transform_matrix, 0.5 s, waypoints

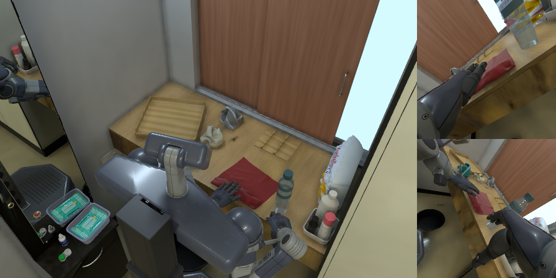R 288 -234 933, 15 14 -98, 71 67 20, 96, tips 15 -12 123, 21 106 124, 4 106 125, -13 107 122, -28 104 102. L 355 24 818, 37 0 -93, -93 1 -37, 29, tips 55 -104 75, 26 -143 96, 4 -154 102, -18 -145 97, -39 -120 88. Base. Camera -453 -498 2235, 55 43 -72, 60 -80 -1
right matrix: -0.687 0.711 0.149 0.288 0.727 0.672 0.140 -0.234 0.000 0.205 -0.979 0.933; gripper: 0.096; thumb: 0.015 -0.012 0.123; index: 0.021 0.106 0.124; middle: 0.004 0.106 0.125; ring: -0.013 0.107 0.122; little: -0.028 0.104 0.102
left matrix: -0.007 -0.928 0.373 0.355 -1.000 0.006 -0.003 0.024 0.001 -0.373 -0.928 0.818; gripper: 0.029; thumb: 0.055 -0.104 0.075; index: 0.026 -0.143 0.096; middle: 0.004 -0.154 0.102; ring: -0.018 -0.145 0.097; little: -0.039 -0.120 0.088
base: 0.000 0.000 0.000

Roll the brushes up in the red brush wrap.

right matrix: -0.687 0.711 0.149 0.288 0.727 0.672 0.141 -0.234 0.000 0.205 -0.979 0.933
left matrix: -0.007 -0.897 0.441 0.345 -1.000 0.007 -0.001 0.024 -0.002 -0.441 -0.897 0.771; thumb: 0.056 -0.104 0.074; index: 0.027 -0.143 0.096; little: -0.040 -0.124 0.083
